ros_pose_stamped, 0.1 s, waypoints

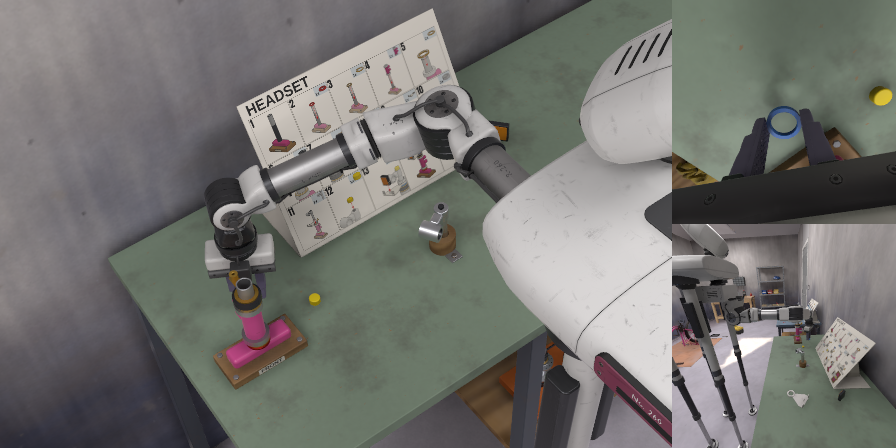R 741 281 41, 0 0 -100, -49 -87 0, 33. Base. Camera -290 649 1398, 59 -31 -75, -56 -83 -9
pose: {position: {x: 0.7411, y: 0.2812, z: 0.0414}, orientation: {x: -0.967, y: 0.255, z: -0.001, w: 0.001}}
gripper: {position: 0.0334}
base: {forward: 0.0000, left: 0.0000, turn_left: 0.000}

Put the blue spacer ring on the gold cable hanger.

pose: {position: {x: 0.7364, y: 0.2836, z: 0.1240}, orientation: {x: -0.967, y: 0.255, z: -0.001, w: 0.001}}
gripper: {position: 0.0004}
base: {forward: -0.0001, left: -0.0001, turn_left: 0.000}
